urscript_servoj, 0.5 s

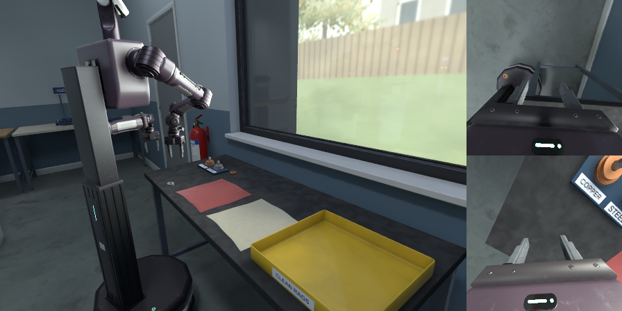R joints 57 8 -94 81 -76 -31 141, 361 38 106, 0 0 -100, 34 -94 0, 64. L joints -11 -1 8 104 19 -93 42, 382 302 103, 0 0 -100, 94 -34 0, 64. Torso joints 911. Base. Camera -614 -1138 526, 76 58 -28, 59 -80 -5
servoj([0.9986, 0.1330, -1.6341, 1.4203, -1.3274, -0.5376, 2.4585]) # right
rq_move(107) # right
servoj([-0.1966, -0.0120, 0.1451, 1.8215, 0.3357, -1.6258, 0.7415]) # left
rq_move(106) # left
set_torso([0.911])
set_base([0.000, 0.000, 0.0000])

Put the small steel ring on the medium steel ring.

servoj([1.0259, 0.1904, -1.7048, 1.5381, -1.3010, -0.5243, 2.5234]) # right
rq_move(114) # right
servoj([-0.1964, -0.0115, 0.1433, 1.8206, 0.3360, -1.6247, 0.7427]) # left
